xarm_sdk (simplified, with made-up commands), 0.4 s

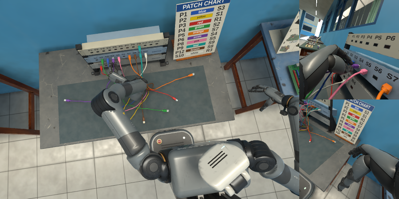R 309 -420 224, -7 29 -95, 98 18 -2, 96, tips 17 -13 122, 29 106 123, 6 107 125, -18 107 121. L 642 350 192, 93 10 -36, -7 -90 -43, 0, tips 17 -41 124, 25 -59 125, 6 -50 125, -13 -40 67. Base. Camera 186 198 1196, 21 -3 -98, -15 -99 0
right.set_servo_cartesian([309.2, -419.8, 223.7, -178.9, -17.6, 100.1])
right.set_gripper_position(850)
right.move_thumb(16.9, -12.8, 121.9)
right.move_index(29.1, 106.1, 123.5)
right.move_middle(5.6, 107.1, 124.6)
right.move_ring(-18.0, 106.9, 121.0)
left.set_servo_cartesian([642.2, 350.1, 192.5, -130.4, -55.9, -48.9])
left.set_gripper_position(0)
left.move_thumb(16.5, -41.0, 124.1)
left.move_index(24.6, -58.9, 124.6)
left.move_middle(5.6, -50.4, 124.9)
left.move_ring(-13.1, -40.2, 67.3)
base.move(0.0, 0.0, 0.0)

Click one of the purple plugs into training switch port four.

right.set_servo_cartesian([309.1, -419.7, 223.9, -178.9, -17.6, 100.1])
right.move_thumb(16.8, -12.7, 121.9)
right.move_index(29.1, 105.9, 123.5)
right.move_middle(5.6, 107.0, 124.6)
right.move_ring(-18.0, 106.8, 121.1)
left.set_servo_cartesian([650.7, 349.4, 192.9, -130.4, -55.9, -49.0])
left.move_thumb(17.5, -49.0, 121.1)
left.move_index(24.6, -53.9, 123.6)
left.move_middle(5.6, -46.1, 123.1)
left.move_ring(-13.1, -40.3, 64.1)
base.move(-0.1, 0.0, 0.0)
